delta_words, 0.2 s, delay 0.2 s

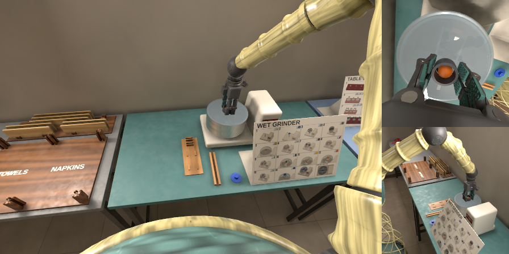R 195 580 690, -1 100 0, 13 0 -99, 50. Base. Camera 1616, 0 72 69, 100 0 0

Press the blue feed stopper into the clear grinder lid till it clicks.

R right 1 near 1 tipaway 0 open 12 B500500500
